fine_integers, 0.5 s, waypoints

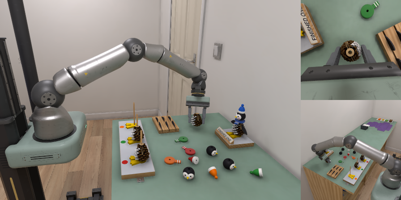R 673 49 44, -15 -42 -89, -94 33 0, 54. Base. Camera 303 -783 485, 16 92 -35, 99 -17 0
67349,4932,4407,15781,-22329,3739,5358,0,0,0

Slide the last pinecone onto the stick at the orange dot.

50609,7271,13422,15773,-22309,3718,4710,4,10,0
